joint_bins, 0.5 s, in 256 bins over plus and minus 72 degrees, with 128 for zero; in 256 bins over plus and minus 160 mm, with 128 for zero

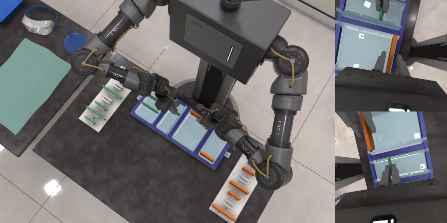R joints 69 20 -116 126 -42 -38 -94, 287 -35 48, 0 43 -90, 100 0 0, 5. L joints 63 30 -117 134 -40 -46 -101, 241 83 45, 0 -44 -90, -100 0 0, 30. Torso joints 871. Base. Camera 712 204 1454, -27 -18 -95, -57 82 1

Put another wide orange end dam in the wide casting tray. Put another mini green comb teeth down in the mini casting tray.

128 128 128 128 128 128 128 69 128 128 128 128 128 128 128 69 128 128 128 128
